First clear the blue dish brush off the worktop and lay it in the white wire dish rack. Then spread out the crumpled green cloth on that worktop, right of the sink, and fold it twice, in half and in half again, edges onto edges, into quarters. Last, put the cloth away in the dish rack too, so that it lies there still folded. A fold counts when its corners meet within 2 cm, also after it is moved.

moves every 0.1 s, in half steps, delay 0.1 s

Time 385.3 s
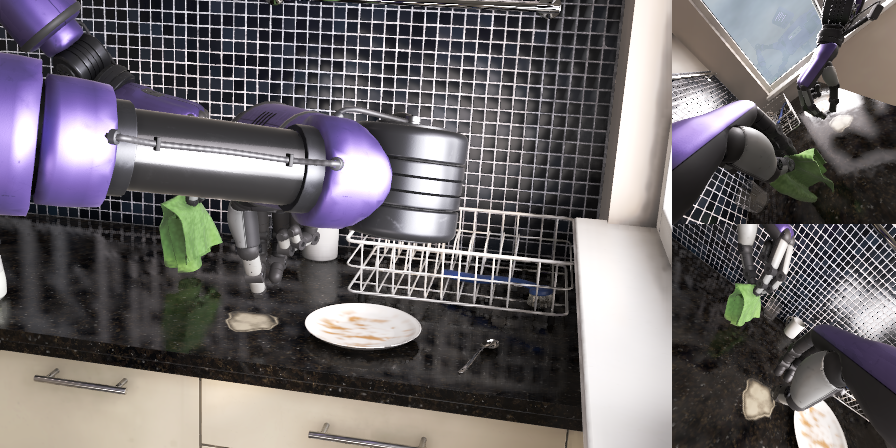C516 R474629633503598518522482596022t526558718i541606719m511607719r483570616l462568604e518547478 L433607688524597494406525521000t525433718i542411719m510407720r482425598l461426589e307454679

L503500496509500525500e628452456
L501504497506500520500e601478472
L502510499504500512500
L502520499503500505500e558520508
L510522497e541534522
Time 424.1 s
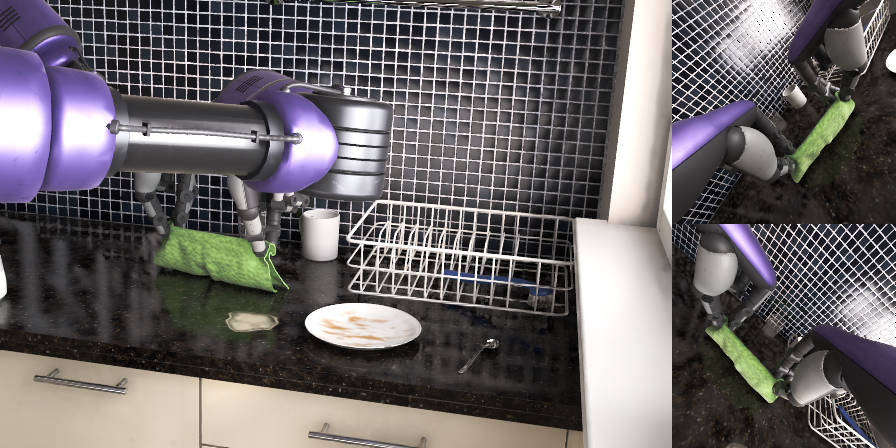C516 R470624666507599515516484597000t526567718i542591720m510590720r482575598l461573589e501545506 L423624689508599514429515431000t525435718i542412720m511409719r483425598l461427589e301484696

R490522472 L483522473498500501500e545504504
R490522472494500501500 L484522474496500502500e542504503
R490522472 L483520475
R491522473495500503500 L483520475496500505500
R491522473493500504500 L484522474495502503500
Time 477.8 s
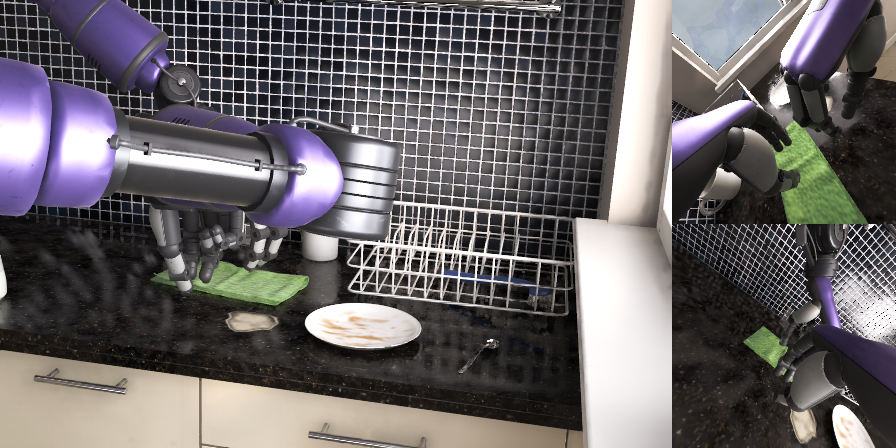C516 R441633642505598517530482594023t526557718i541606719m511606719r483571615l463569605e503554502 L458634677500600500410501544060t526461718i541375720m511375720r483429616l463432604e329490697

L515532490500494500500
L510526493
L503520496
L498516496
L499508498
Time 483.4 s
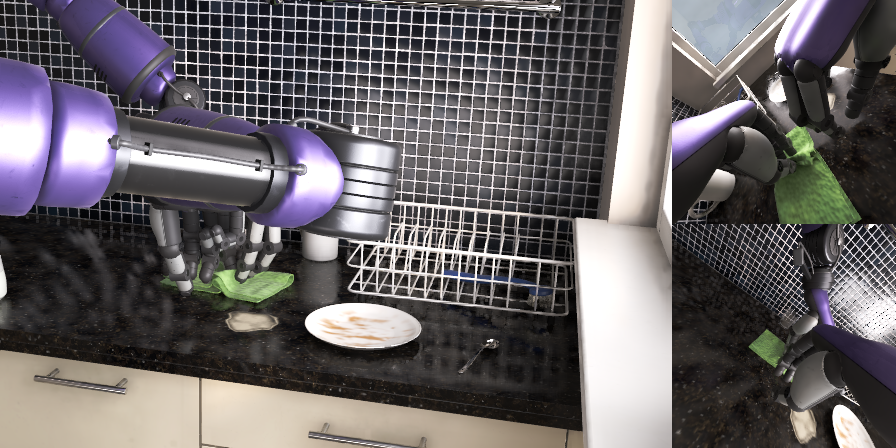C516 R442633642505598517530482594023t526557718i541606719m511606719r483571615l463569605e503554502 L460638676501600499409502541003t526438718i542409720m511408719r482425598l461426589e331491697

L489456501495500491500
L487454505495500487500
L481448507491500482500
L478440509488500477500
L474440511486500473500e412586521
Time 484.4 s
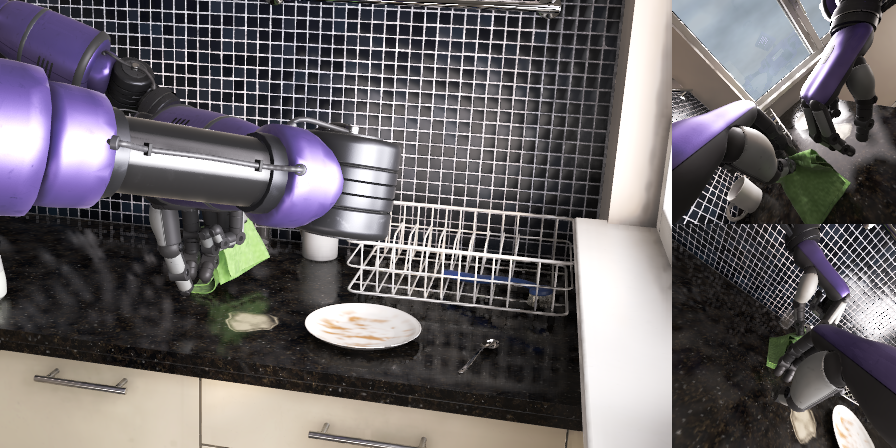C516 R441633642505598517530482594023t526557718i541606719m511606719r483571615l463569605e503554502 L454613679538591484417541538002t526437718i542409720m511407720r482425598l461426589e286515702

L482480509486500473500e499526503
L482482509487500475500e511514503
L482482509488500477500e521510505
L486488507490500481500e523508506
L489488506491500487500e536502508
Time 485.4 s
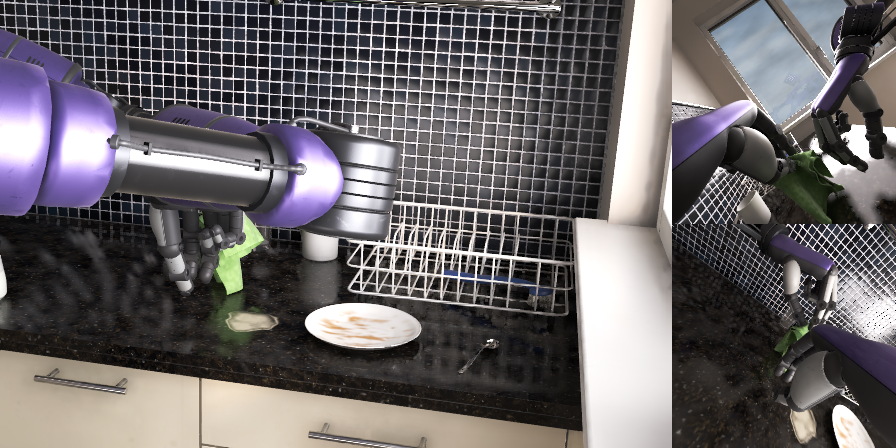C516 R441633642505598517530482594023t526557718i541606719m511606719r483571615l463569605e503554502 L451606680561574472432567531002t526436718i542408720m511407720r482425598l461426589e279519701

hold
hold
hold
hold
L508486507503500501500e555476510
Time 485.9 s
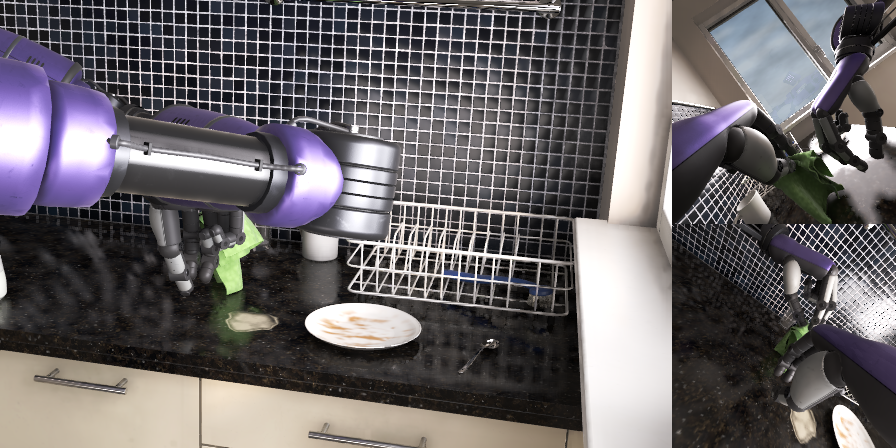C516 R441633642505598517530482594023t526557718i541606719m511606719r483571615l463569605e503554502 L451606681561575472432567531002t526436718i542408720m511407720r482425598l461426589e279519701

L521478514503500505500e571454510
L529480521504500507500e584444510
L528494524504500507500e595444509
L517506525503500505500e590458507
L505516518504500503500e575476506
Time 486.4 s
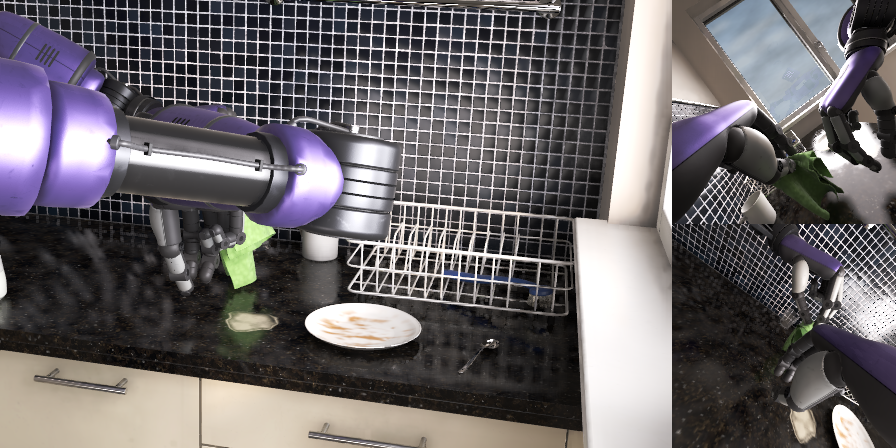C516 R441633642505598517530482594023t526557718i541606719m511606719r483571615l463569605e503554502 L457604685557577473429563532002t526436718i542409720m511407720r482425598l461426589e291507702

L490520507503500501500e550496505
L478518500e527504504
L469512496501498497500e520504503
L463508494500498496500e513504502
L463504494498500496500e508508503
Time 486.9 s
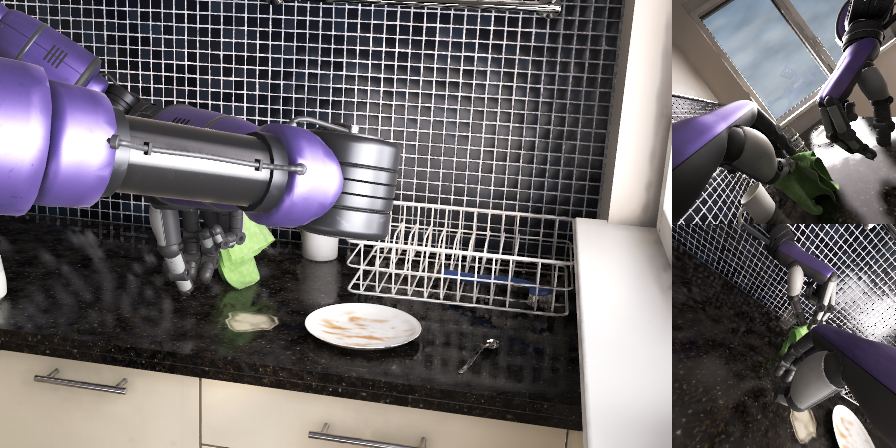C516 R441633642505598517530482594023t526557718i541606719m511606719r483571615l463569605e503554502 L453609687558577474430563532002t526436718i542409720m511407720r482425598l461426589e290507701

L463506494498500496500e506514503
L463504494498502496500e506514503
L461504494496502497500
L463502494
L469502496499502498500i496514495
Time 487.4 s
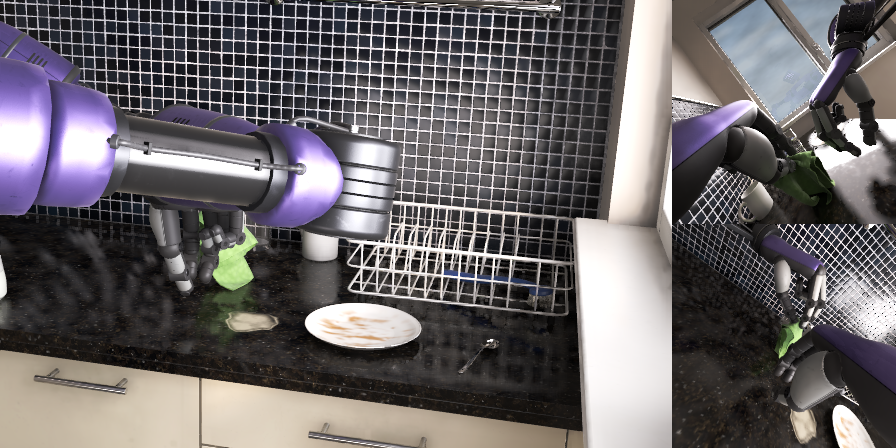C516 R441633642505598517530482594023t526557718i541606719m511606719r483571615l463569605e503554502 L444611685561575473432566531002t526436718i542408720m511407720r482425598l461426589e280512700

L479500499499502498500
hold
hold
hold
hold
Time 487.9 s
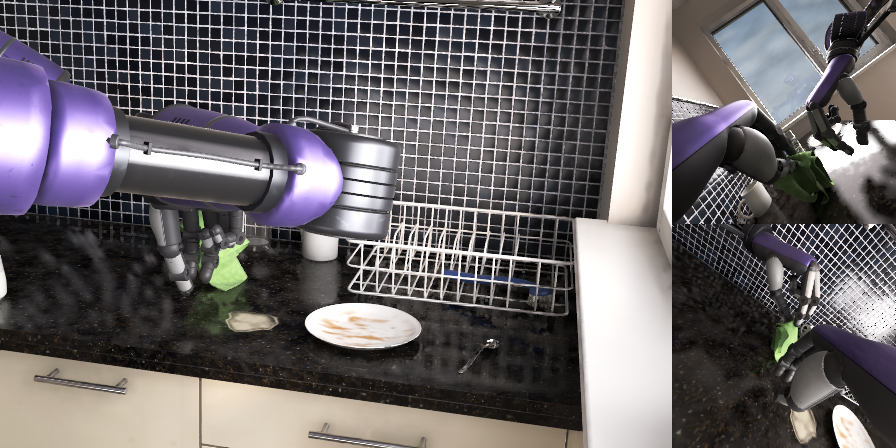C516 R441633642505598517530482594023t526557718i541606719m511606719r483571615l463569605e503554502 L441611685561574472433567531002t526436718i542409720m511407720r482425598l461426589e278513700

hold
hold
hold
L500488496502500508500
L503476494506500515500
L509460491511500521500e549432499
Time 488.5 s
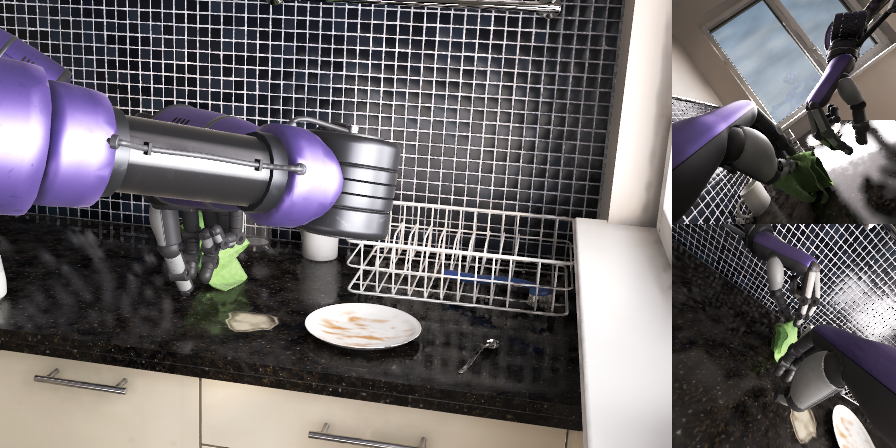C516 R441633642505598517530482594023t526557718i541606719m511606719r483571615l463569605e503554502 L442611685559576473430565531002t526436718i542409720m511407720r482425598l461426589e279508699

L512458489514500527500
L516464492516500530500
L516476492517502532500e617376482
L516486492516502535500e627386474
L515490490516500535500e634392466
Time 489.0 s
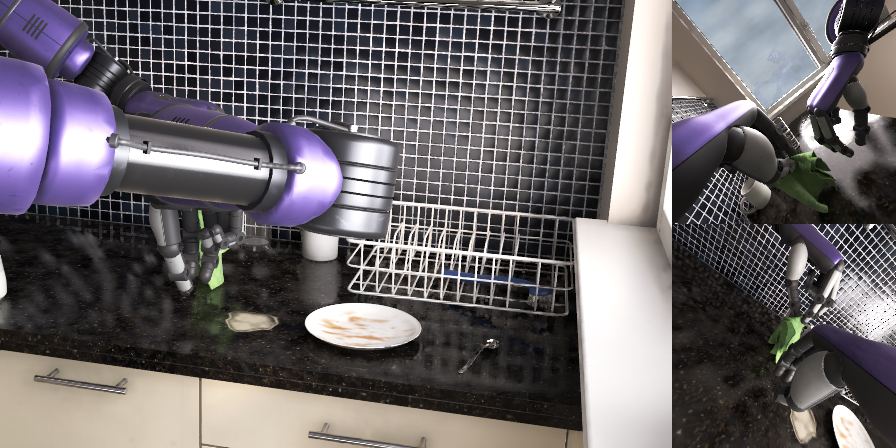C516 R442633642505598517530483594023t526557718i541606719m511606719r483571615l463569605e503554502 L445604683537591483417541538001t525437718i541410720m511408719r482425598l461426589e295480694

L515490490517500532500t503474492e639400459
L517490489516500530500e641408451
L517492489516500530500e645420445
L517494489518500529500m499511495e644432438
L515494490516502526500e623458449
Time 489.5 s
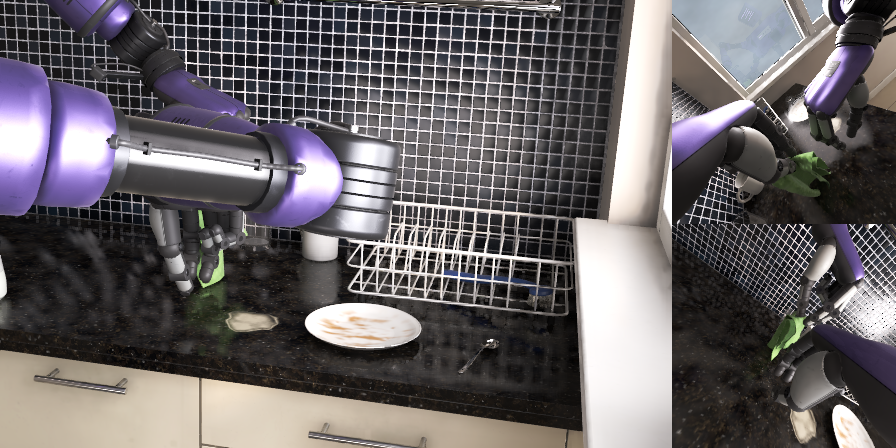C516 R441633642505598517530483594023t526557718i541606719m511606719r483571615l463569605e503554502 L448604682508600495409510541001t525437718i541411720m511409719r482425598l461426589e324455679

L512494489511502521500t503473491e592488472
L509494491510500519500e563514496
L508496494512500519500e549530511
L510498493512500519500e546542519
L514496493512500519500e548548522
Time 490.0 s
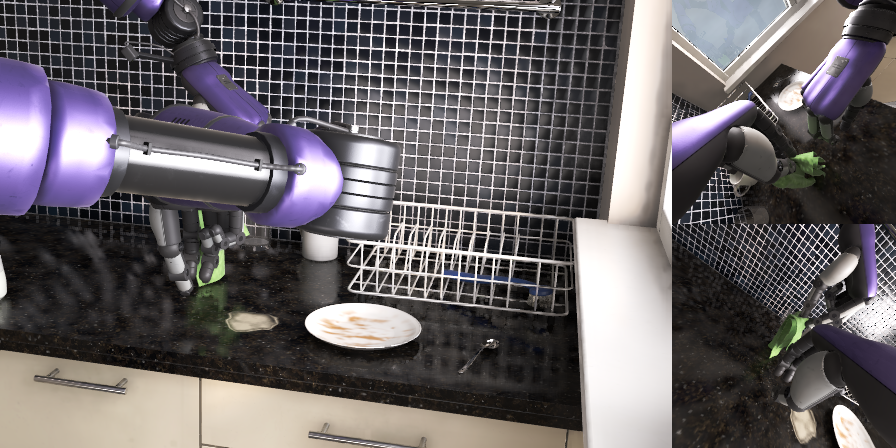C516 R441633642505598517530482594023t526557718i541606719m511606719r483571615l463569605e503554502 L450603680486599505410486541001t525438719i541411720m511410719r482425598l461426589e335453676

L515496490512500523500e558556524
L516498492514500527500i497512496e567568528
L516498492514500527500e572578530
L516498492513500525500e571584528
L511500492510500519500m499511495e562580524
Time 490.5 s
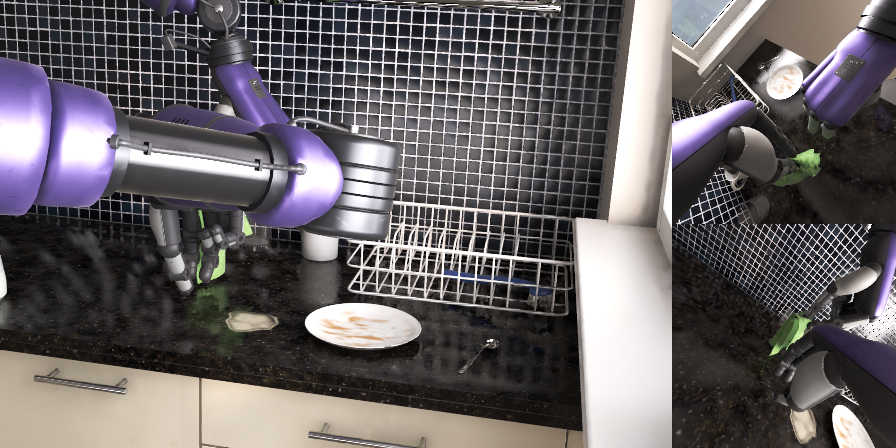C516 R441633642505598517530482594023t526557718i541606719m511606719r483571615l463569605e503554502 L453603679462591516417459538000t525438719i541412720m511410719r482425598l461426589e347465681

L505500493506500512500e552568518
L500500496503502505500t503472491e538550512
L496498497e531534507
L496498497e526524502
Le528522501
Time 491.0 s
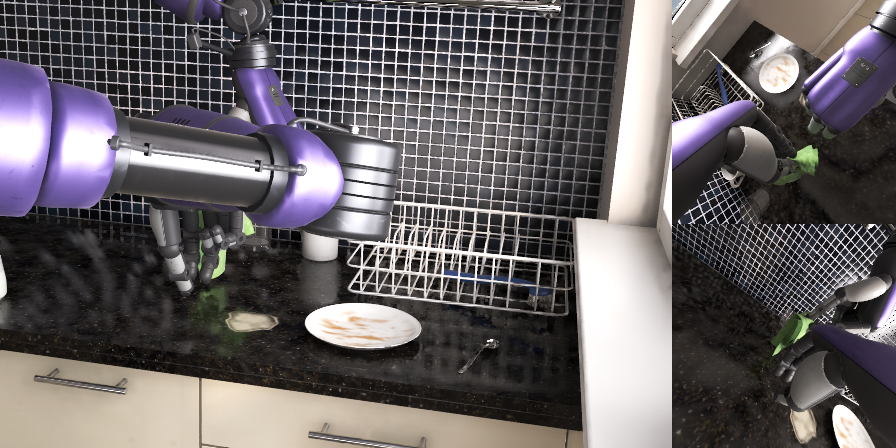C516 R441633642505598517530482594023t526557718i541606719m511606719r483571615l463569605e503554502 L454603679454587520421450536000t526438719i541413720m511411719r482425598l461426589e350472683

hold
hold
hold
hold
hold
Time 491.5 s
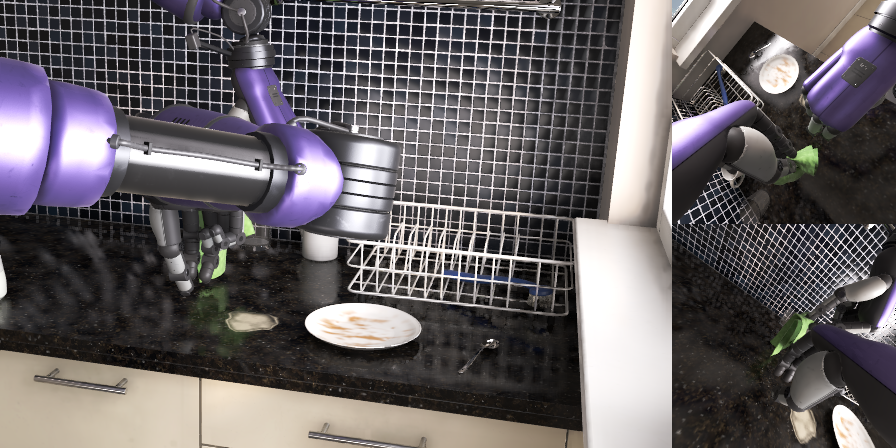C516 R441633642505598517530482594023t526557718i541606719m511606719r483571615l463569605e503554502 L454603679455587520421451536000t526438719i541413720m511411719r482425598l461426589e350472683

hold
hold
L497496499503500501500
hold
hold
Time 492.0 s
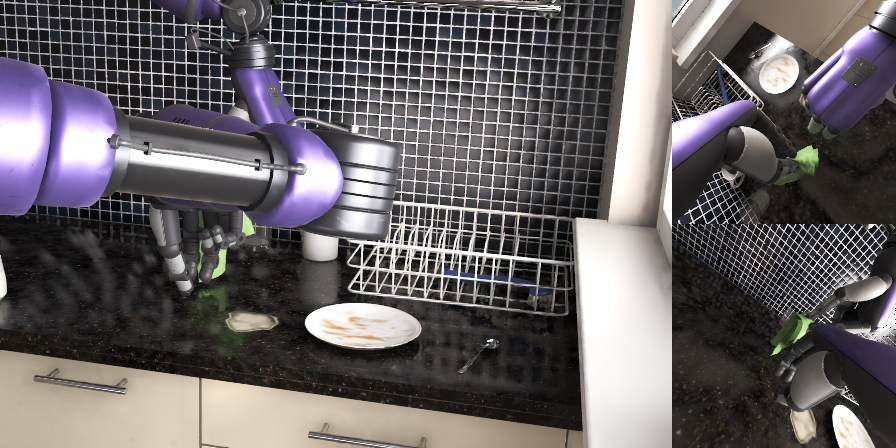C516 R441633642505598517530482594023t526557718i541606719m511606719r483571615l463569605e503554502 L454602679455587521421450536000t526438719i541413720m511411719r482425598l461426589e350471683

hold
hold
hold
hold
hold
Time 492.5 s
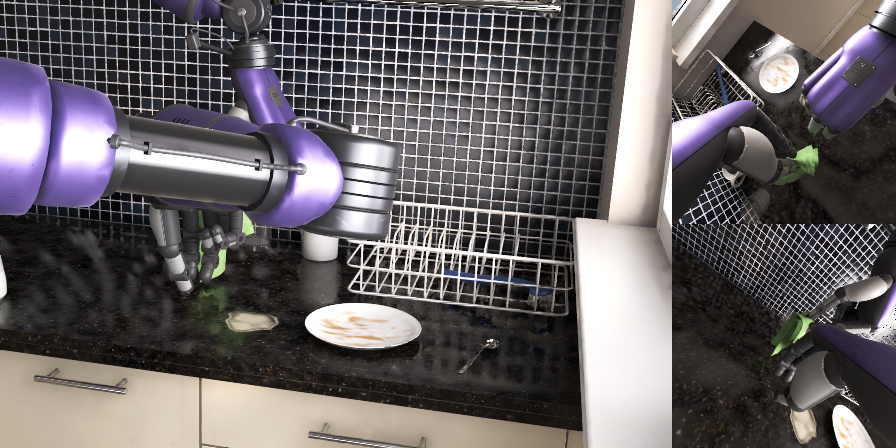C516 R441633642505598517530482594023t526557718i541606719m511606719r483571615l463569605e503554502 L454602679455587521421450536000t526438719i541413720m511411719r482425598l461426589e350471683

hold
hold
hold
hold
hold
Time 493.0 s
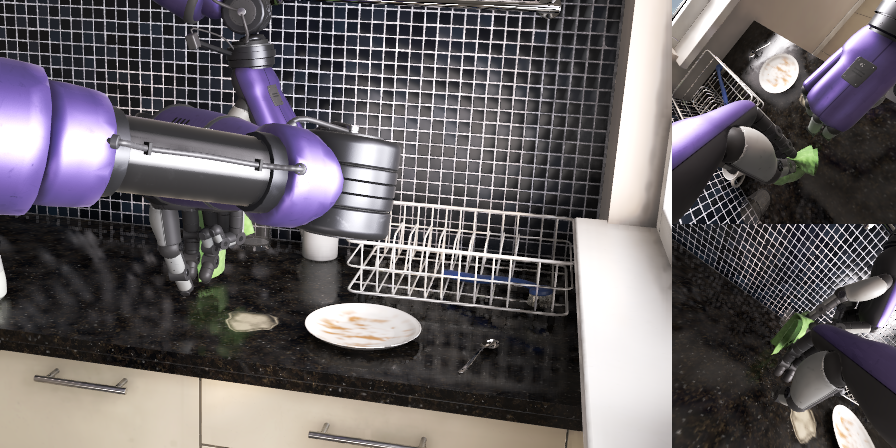C516 R441633642505598517530482594023t526557718i541606719m511606719r483571615l463569605e503554502 L454602679455587521421450536000t526438719i541413720m511411719r482425598l461426589e350471683

hold
hold
hold
hold
hold
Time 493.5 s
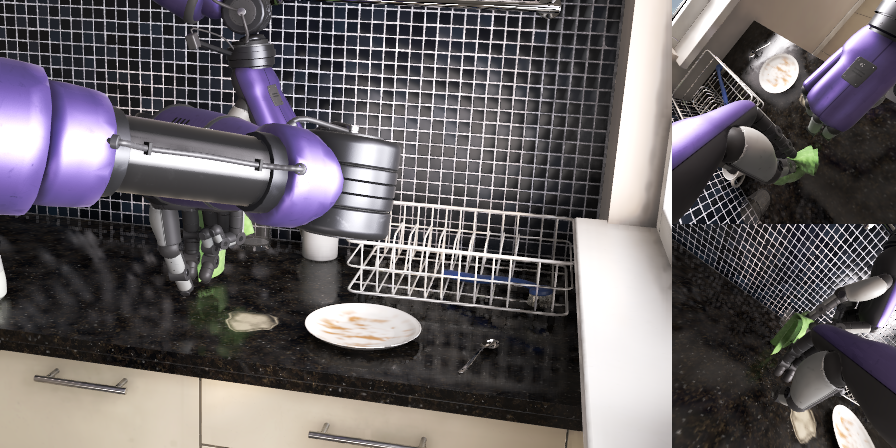C516 R441633642505598517530482594023t526557718i541606719m511606719r483571615l463569605e503554502 L454602679455587521421450536000t526438719i541413720m511411719r482425598l461426589e350471683

hold
hold
hold
hold
hold
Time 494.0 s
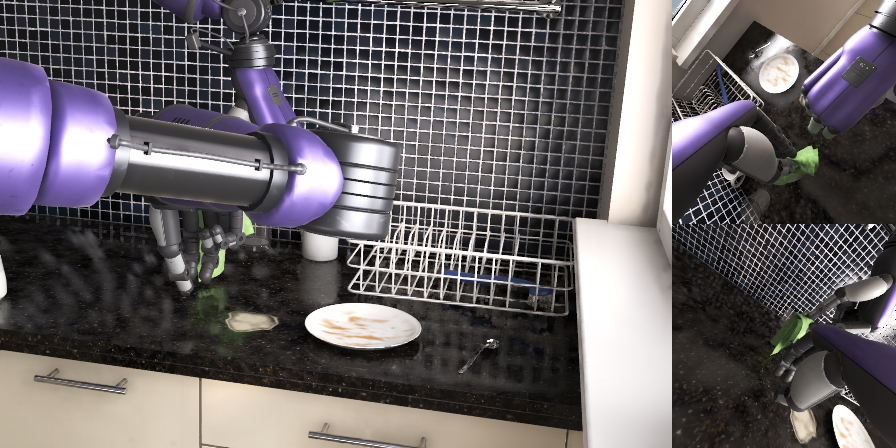C516 R441633642505598517530482594023t526557718i541606719m511606719r483571615l463569605e503554502 L454602679455587521421450536000t526438719i541413720m511411719r482425598l461426589e350471683

hold
hold
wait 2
L515498490499500498500e538536503
L533500481e545554508
L540502477498500496500e551558507
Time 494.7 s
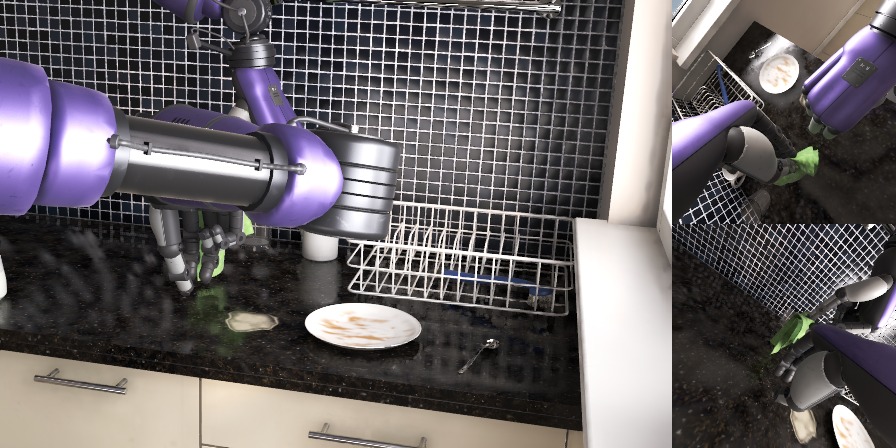C516 R441633642505598517530482594023t526557718i541606719m511606719r483571615l463569605e503554502 L457602677456587520421451536000t526438719i541413720m512411719r482425598l461426589e352475684

L538506478498500496500e548556506
L519512488e539548505
L498522501
L483522511498500492500
L475514517495500487500
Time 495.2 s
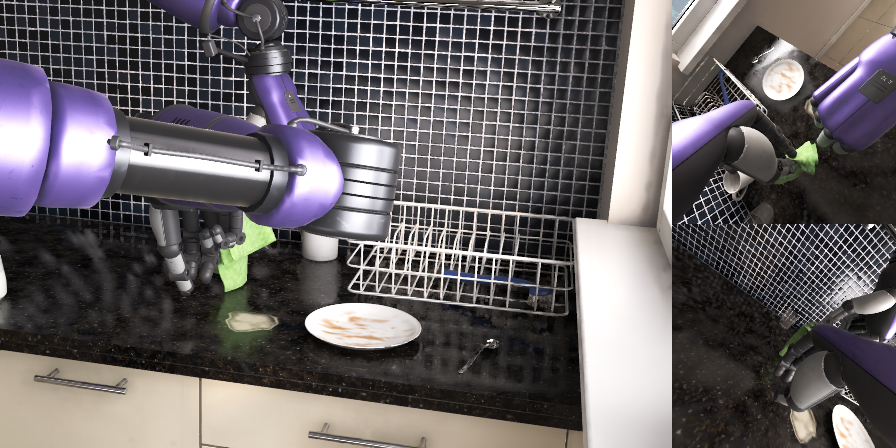C516 R441633642505598517530482594023t526557718i541606719m511606719r483571615l463569605e503554502 L463607675457588520420452537000t526438719i541412720m512411719r482425598l461426589e354481686

L465508520494498485500
L461508525493498486500
L463508524493500486500e459530526
L466510525493500486500e466520518
L465508523492500484500e461518516
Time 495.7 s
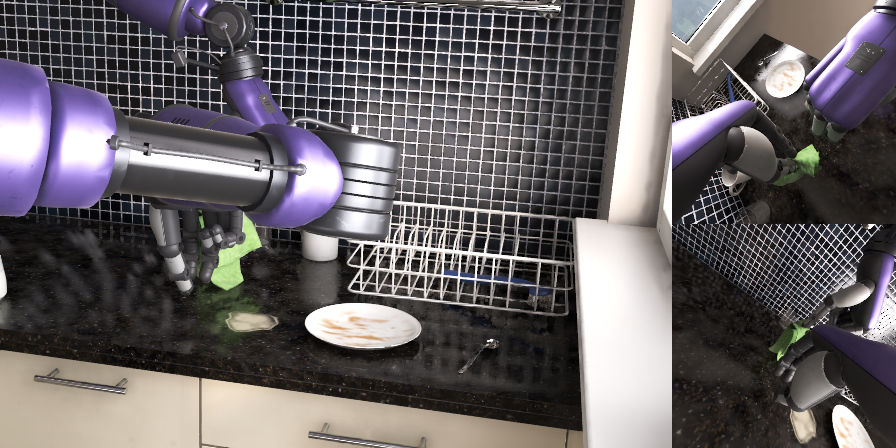C516 R441633642505598517530482594023t526557718i541606719m511606719r483571615l463569605e503554502 L455610681469594515414466539000t526437719i541412720m512410719r482425598l461426589e335483693

L462506522490500481500e448522518
L458508524488498477500i497512495e440530520
L458508524488498477500e439538521
L465508520489500483500e457540518
L476506515492500489500e481534512
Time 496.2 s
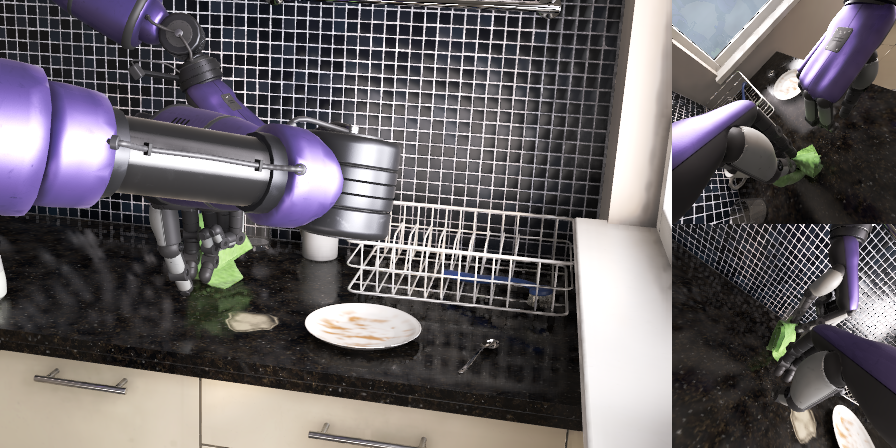C516 R441633642505598517530482594023t526557718i541606719m511606719r483571615l463569605e503554502 L447613686490599506410489541000t526437718i542411720m512409720r482425598l461426589e311489698

L488504506495498496500e510522506
Le529512503
hold
hold
hold
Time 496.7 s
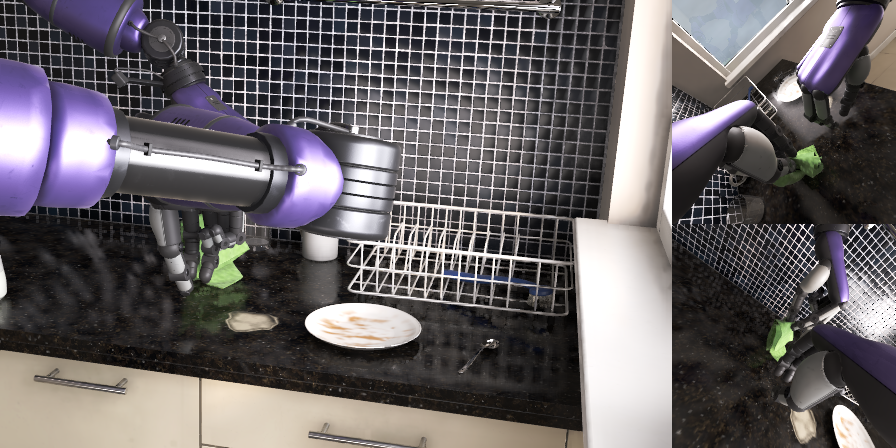C516 R441633642505598517530482594023t526557718i541606719m511606719r483571615l463569605e503554502 L446614687494600503409493541000t526436718i542411720m512409720r482425598l461426589e308491699

hold
hold
hold
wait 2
L496496497505504497500e531498499
L495494498511508492500e527484495
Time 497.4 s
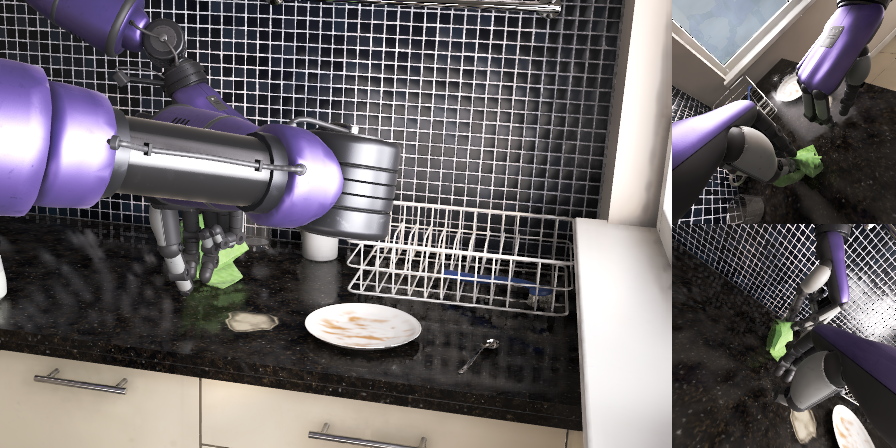C516 R441633642505598517530482594023t526557718i541606719m511606719r483571615l463569605e503554502 L446614688494600503409493541000t526436718i542411720m512409720r482425598l461426589e308490698

L492490497519510488500
L489490497523510488500e517470489
L490490498525512487500e519468488
L492490497527514486500
L492490497527516486500
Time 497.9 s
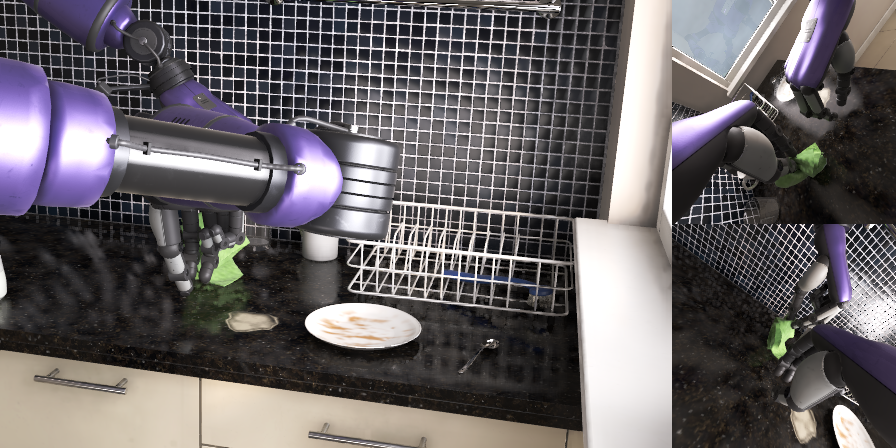C516 R441633642505598517530482594023t526557718i541606719m511606719r483571615l463569605e503554502 L445612689507597522413495549000t526436718i542411720m512409720r482425598l461426589e304478694

L489492497526514489500
L490494498522512491500e539468484
L494496497517510493500e534494496
L493502495514508497500e526510507
L495502494512506496500e507540521
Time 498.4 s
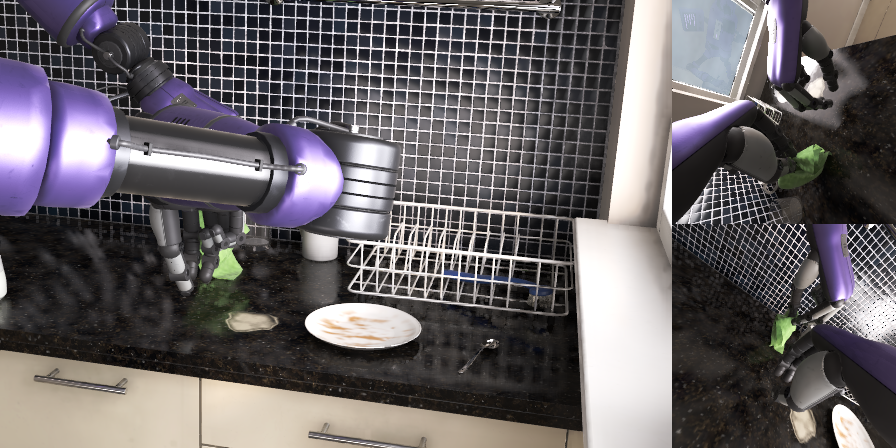C516 R441633642505598517530482594023t526557718i541606719m511606719r483571615l463569605e503554502 L445610690522589539418495557000t527436718i542411720m512409720r482425598l461426589e305467688

L495500494509504495500e495558530
L494500497505502497500
hold
L496502493500502500500
hold
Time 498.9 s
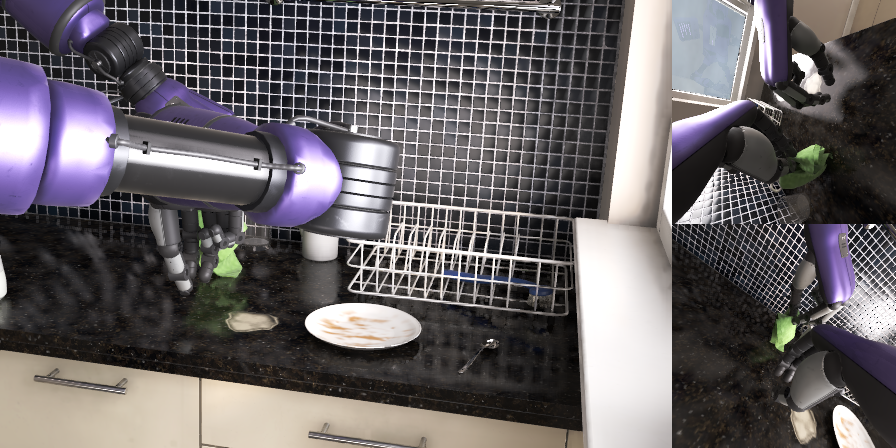C516 R441633642506598517530482594023t526557718i541606719m511606719r483571615l463569605e503554502 L445610690525586544419493559000t527436718i542411720m512409720r482425598l461426589e298477693

hold
hold
hold
hold
hold
